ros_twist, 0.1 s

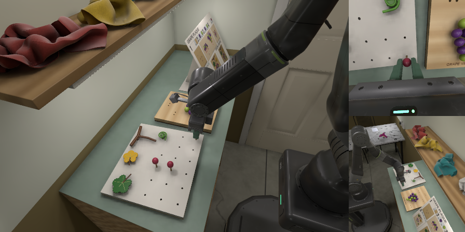R 478 -45 63, 8 -7 -99, 7 -99 8, 20. Base. Camera 356 394 583, 31 -66 -69, -93 -37 -6

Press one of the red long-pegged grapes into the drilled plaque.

twist: {linear: {x: 0.000, y: 0.001, z: 0.008}, angular: {x: 0.00, y: 0.00, z: 0.00}}
gripper: {position: 0.000}
cmd_vel: {linear: {x: 0.000, y: 0.000}, angular: {z: 0.00}}
